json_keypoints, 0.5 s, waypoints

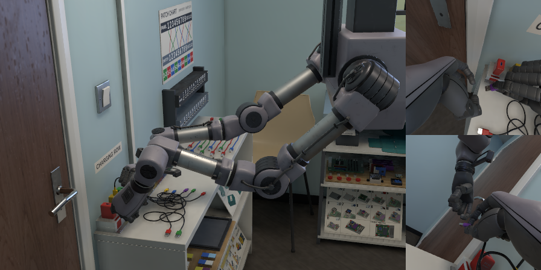R 684 105 112, 33 67 -67, 19 64 74, 0, tips 20 38 125, 21 54 122, 5 34 76, -11 32 67, -26 33 61. L 665 159 105, -9 -61 -79, -86 -35 37, 12, tips 15 -27 108, 23 -65 110, 5 -44 74, -11 -40 66, -27 -38 59. Base. Camera 368 1410 785, 7 -94 -34, -100 -6 -3
{"right": {"points": [644.4, 24.4, 192.5, 682.1, 98.1, 105.0, 686.0, 111.0, 119.8], "thumb": [19.9, 37.8, 124.8], "index": [21.1, 53.8, 121.8], "middle": [5.0, 34.1, 76.4], "ring": [-10.6, 32.3, 67.1], "little": [-26.0, 32.7, 60.7]}, "left": {"points": [676.0, 231.5, 199.4, 651.5, 152.9, 110.7, 679.3, 164.1, 98.9], "thumb": [15.4, -27.3, 108.4], "index": [22.5, -65.3, 109.8], "middle": [5.0, -43.7, 73.9], "ring": [-11.3, -40.0, 65.8], "little": [-27.1, -37.7, 59.4]}, "base": [0.0, 0.0, 0.000]}

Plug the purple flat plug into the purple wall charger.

{"right": {"points": [643.0, 21.3, 191.7, 680.6, 94.8, 104.0, 684.4, 107.7, 118.8], "thumb": [23.7, 71.7, 106.8], "index": [19.0, 31.8, 108.9], "middle": [5.0, 33.7, 76.7], "ring": [-10.1, 31.7, 67.9], "little": [-26.3, 32.7, 60.8]}, "left": {"points": [674.5, 228.2, 198.0, 649.8, 149.5, 109.4, 677.7, 160.7, 97.5], "thumb": [15.4, -27.3, 108.3], "index": [22.8, -65.8, 109.8], "middle": [5.0, -43.7, 74.0], "ring": [-11.3, -40.0, 65.9], "little": [-27.1, -37.7, 59.5]}, "base": [-0.8, -2.8, 0.000]}
